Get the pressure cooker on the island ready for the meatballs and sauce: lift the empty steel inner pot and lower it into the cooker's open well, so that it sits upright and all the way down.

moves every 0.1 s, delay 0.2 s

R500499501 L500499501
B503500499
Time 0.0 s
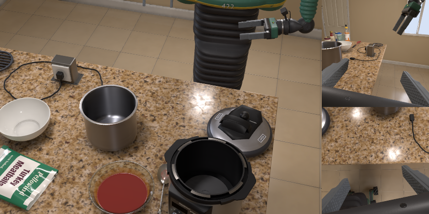C544 R498753665496590457400498506110e545654748 L585760631402516507510517598110e651680663

B511501498
B522503497
B533504495
B542504493
B550505491
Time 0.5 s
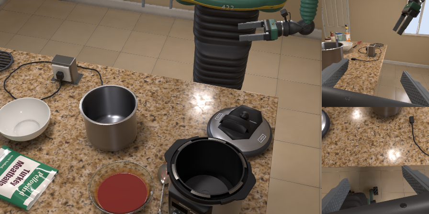C544 R496752659495590456400498507110e544654739 L583760624402517507510518598110e650680653

B557506490
R500499500 B562506489
B564506489
B564506489
B563506489
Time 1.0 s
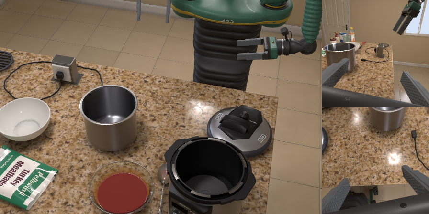C544 R492753629494590457401498511110e542654709 L577760590402516511514517597110e645680619

B560506490
B554506491
B547505492
B538504493
L500497505 B528503495
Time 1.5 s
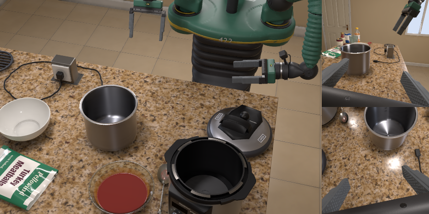C544 R485753600492590458401498515110e539654679 L569761558403516515518517597110e638680585

B518502497
hold
hold
hold
hold
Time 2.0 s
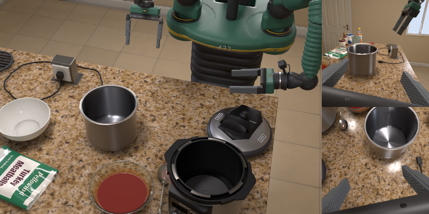C544 R484753593492590458401498516110e539654671 L567760551403516516519517597110e636679576

hold
hold
hold
hold
hold
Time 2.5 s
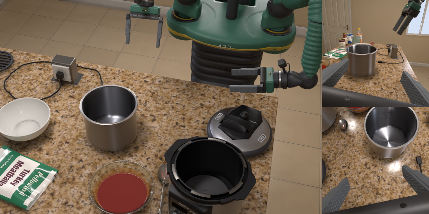C544 R484753593492590458401498516110e538654671 L567761551403516516519517597110e636680576

hold
hold
Le508501500
Le523504502
Le534507504
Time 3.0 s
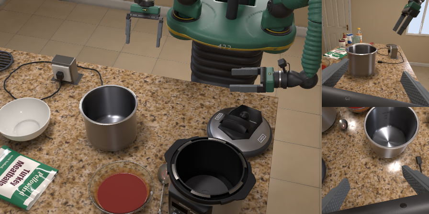C544 R484753593492590457401498516110e538654671 L567760551403516516519517597110e637680576

Le537510505
Le537512505
Le537515506
Le537519506
Le536522507
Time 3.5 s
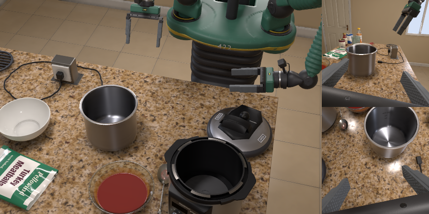C544 R484753594492590457401498516110e538654671 L567760551403516516519517597110e656685579

Le535524508
Le533527508
Le531529508
Le528531508
Le525532508
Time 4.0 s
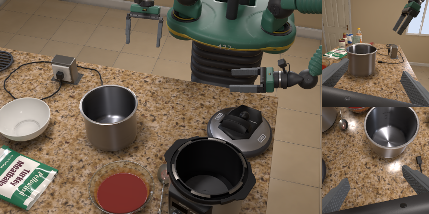C544 R484752594492590457401498516110e538654671 L567760551403516516519517597110e675699584

Le522533508
Le519534508
R499499501500500500460 L499499501500500500460e515532507
R496499499499501500460 L495499500500498499460e508520504
R492500496499501500460 L489500499501496498460
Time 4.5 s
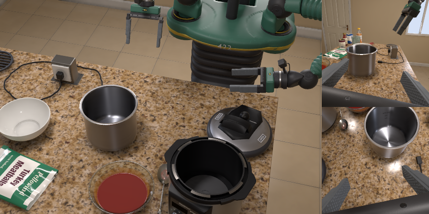C544 R484753593492590458401498516102e538654671 L567760551403516516519517597110e686716588

R484501492498502501463 L478501497503493497500
R477502487497504501500 L468503495503490496500
R472503483496505501500 L459504493504487494500
R469504482496505502500 L454505492505484493460
R469505483495505502500 L452506491505483492470
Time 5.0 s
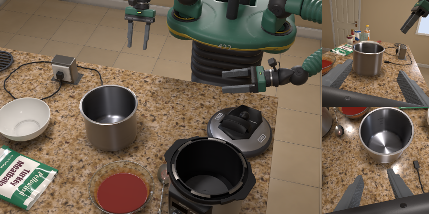C544 R475754587489588455402498521051e531652664 L554762548402522503506511599080e682717583

R471506483495506502500 L453506492505483492500
R473507485495506502500 L454506492505483493500
R475508486495506502500 L455507493505483493500e458507470
R477510488494506502500 L456507492506483492500e450501471
R478512489494506503500 L457505492505483492500e444499474
